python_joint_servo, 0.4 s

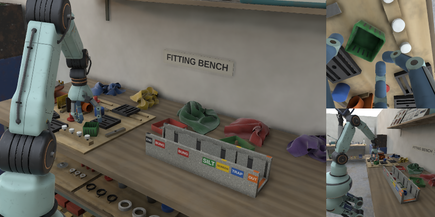R joints -34 11 110 -8 50 -87, 346 237 76, 0 0 -100, -58 81 0, 47, tips 0 -71 147, 10 6 147, -10 6 147. Torso joints 195. Base. Camera -448 -728 616, 76 54 -37, 59 -81 2
arm.servo_j([-0.596, 0.186, 1.928, -0.135, 0.877, -1.517])
arm.gripper.move(0.047)
arm.move_thumb(0.000, -0.071, 0.147)
arm.move_index(0.010, 0.006, 0.147)
arm.move_middle(-0.010, 0.006, 0.147)
torso.move(0.195)
base.move(0.000, 0.000, 0.000)

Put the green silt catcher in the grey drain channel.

arm.servo_j([-0.595, 0.192, 1.934, -0.138, 0.864, -1.513])
arm.gripper.move(0.046)
arm.move_index(0.010, 0.006, 0.146)
arm.move_middle(-0.010, 0.006, 0.146)
